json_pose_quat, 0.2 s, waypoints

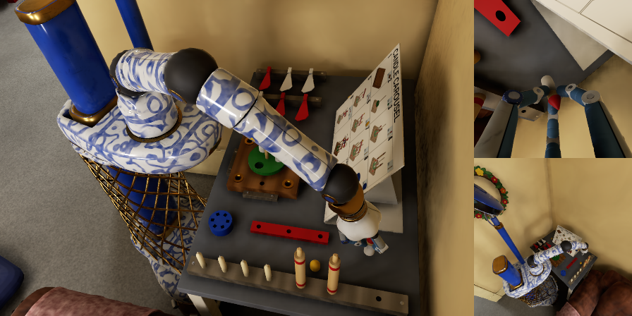R 688 -25 860, 28 19 -94, 78 53 34, 15, tips 0 -15 146, 13 8 145, -14 8 146. Base. Camera 758 -490 1694, -43 49 -75, 84 52 -14
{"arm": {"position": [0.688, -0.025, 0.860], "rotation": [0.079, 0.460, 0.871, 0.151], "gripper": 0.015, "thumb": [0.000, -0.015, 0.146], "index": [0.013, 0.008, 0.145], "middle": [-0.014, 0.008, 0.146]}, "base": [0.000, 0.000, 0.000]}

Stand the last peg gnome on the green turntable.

{"arm": {"position": [0.639, -0.027, 0.867], "rotation": [0.067, 0.390, 0.905, 0.157], "gripper": 0.000, "thumb": [0.000, -0.005, 0.141], "index": [0.001, 0.001, 0.139], "middle": [-0.002, 0.001, 0.139]}}
